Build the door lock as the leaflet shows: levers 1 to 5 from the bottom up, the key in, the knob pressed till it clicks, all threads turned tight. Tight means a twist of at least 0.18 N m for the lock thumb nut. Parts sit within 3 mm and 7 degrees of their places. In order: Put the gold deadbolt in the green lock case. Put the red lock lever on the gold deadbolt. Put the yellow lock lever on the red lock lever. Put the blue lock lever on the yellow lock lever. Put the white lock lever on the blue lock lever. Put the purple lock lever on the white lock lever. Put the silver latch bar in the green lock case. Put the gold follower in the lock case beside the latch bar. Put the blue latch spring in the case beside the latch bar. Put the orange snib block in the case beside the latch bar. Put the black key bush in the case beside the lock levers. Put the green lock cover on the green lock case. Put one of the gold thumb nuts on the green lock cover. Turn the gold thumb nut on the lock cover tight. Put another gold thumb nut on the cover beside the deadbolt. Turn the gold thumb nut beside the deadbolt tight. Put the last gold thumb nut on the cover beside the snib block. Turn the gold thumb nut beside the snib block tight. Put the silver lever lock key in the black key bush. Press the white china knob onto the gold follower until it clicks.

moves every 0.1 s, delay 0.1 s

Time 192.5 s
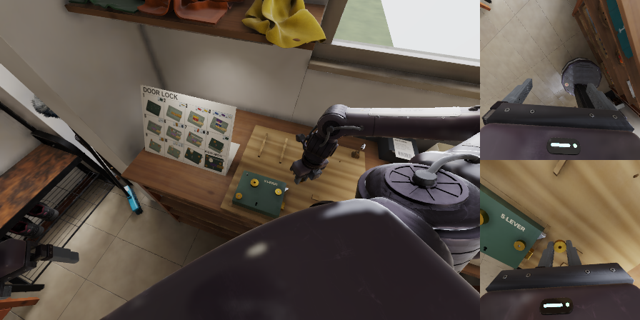C556 R554654330500600500587500550024e610550299 L395612255500600500587500549110e383514187 E470556

R476499504500463500500
R476499504500463500500
R476499504500462500500
R476499504500462500500
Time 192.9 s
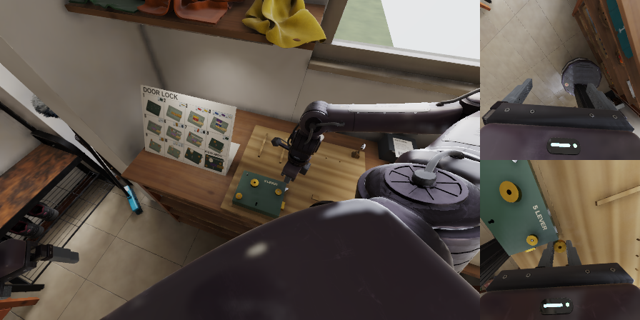C556 R543654332500600500545500589024e604555307 L395612255500600500587500549110e384514187 E470556

R476499504500463500500e483505521
R476499504500463500500e480504521
R475499505500462500500
R475500503500463500500
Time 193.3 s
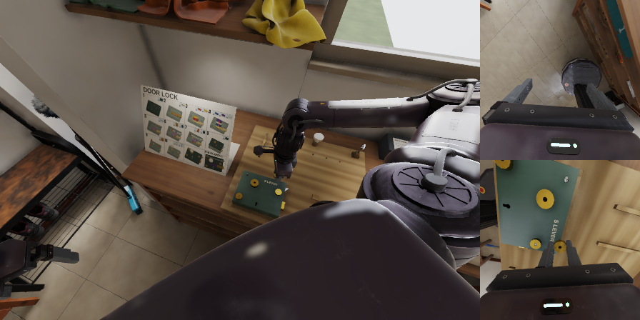C556 R532654335501600500488500599024e596558316 L395612255500600500587500549110e384514187 E470556

R474499504500463501500
R473499505500463501500
R471499505500463500500
R469500505500463500500e469501520
